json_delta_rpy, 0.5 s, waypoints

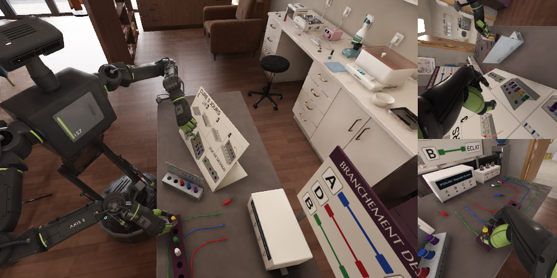R 564 -114 69, 29 57 -77, 89 -45 1, 4, tips 15 34 124, 15 63 126, 6 43 74, -10 40 66, -21 39 59. L 461 242 178, 53 22 -82, -38 93 1, 24, tips 15 -20 124, 15 -74 126, 7 -43 74, -10 -40 66, -21 -39 59. Base. Camera 804 -276 842, -29 58 -76, 89 45 0

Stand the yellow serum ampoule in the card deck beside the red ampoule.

{"right": {"position": {"x": 0.1, "y": 0.4, "z": 0.3}, "grip": 0.00, "thumb": {"thumb_x": 1.1, "thumb_y": 13.7, "thumb_z": -4.8}, "index": {"index_x": 2.4, "index_y": -15.2, "index_z": -4.7}, "middle": {"middle_x": 0.0, "middle_y": 0.1, "middle_z": -2.9}, "ring": {"ring_x": 0.0, "ring_y": 0.1, "ring_z": -2.8}, "little": {"little_x": 1.0, "little_y": 0.1, "little_z": -3.0}}, "left": {"position": {"x": -0.4, "y": -0.3, "z": 0.1}, "thumb": {"thumb_x": 0.2, "thumb_y": -0.1, "thumb_z": 0.0}, "index": {"index_x": 0.0, "index_y": -0.1, "index_z": 0.0}, "middle": {"middle_x": -0.1, "middle_y": -0.1, "middle_z": -0.6}, "ring": {"ring_x": 0.0, "ring_y": 0.0, "ring_z": 0.2}, "little": {"little_x": 0.3, "little_y": 0.0, "little_z": 0.0}}}
